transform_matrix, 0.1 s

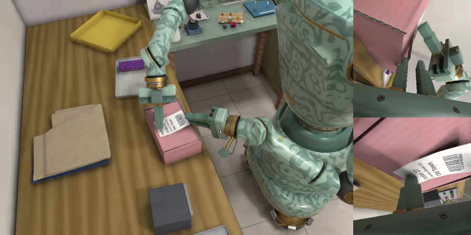R 617 -6 78, 15 56 -81, -97 25 0, 0. L 520 5 82, 76 -63 -15, 22 4 97, 15. Base. Camera 691 593 824, -14 -63 -77, -96 28 -6
right matrix: -0.202 -0.968 0.150 0.617 -0.788 0.251 0.562 -0.006 -0.582 -0.004 -0.813 0.078; gripper: 0.000
left matrix: 0.607 0.220 0.763 0.520 0.777 0.036 -0.628 0.005 -0.166 0.975 -0.149 0.082; gripper: 0.015
base: 0.000 0.000 0.000

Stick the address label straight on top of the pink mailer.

right matrix: -0.204 -0.968 0.145 0.616 -0.793 0.251 0.555 -0.006 -0.573 -0.002 -0.819 0.074
left matrix: 0.607 0.216 0.764 0.506 0.778 0.030 -0.627 0.043 -0.159 0.976 -0.150 0.103; gripper: 0.048
